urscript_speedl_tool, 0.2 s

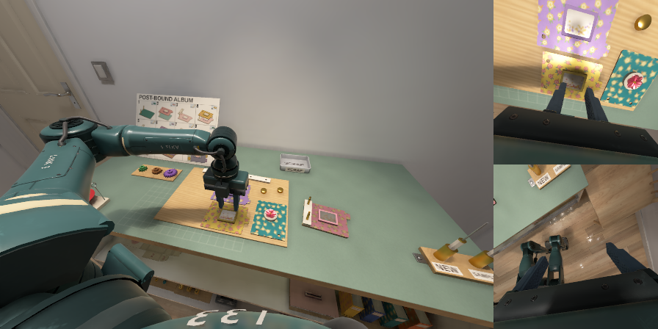R 459 201 -29, 0 100 0, 87 0 -49, 110. L -54 387 327, 0 100 0, 97 0 -22, 36. Base. Head 29 36. Camera 453, 0 59 81, 100 0 0

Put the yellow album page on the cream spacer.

speedl(in_tool([0.000, 0.000, 0.000, 0.00, 0.00, 0.00]), a=5) # right
rq_move(0) # right
speedl(in_tool([-0.005, -0.018, 0.003, 0.00, 0.00, 0.00]), a=5) # left
rq_move(172) # left
set_base([0.000, 0.000, 0.00])
set_head([0.00, 0.00])
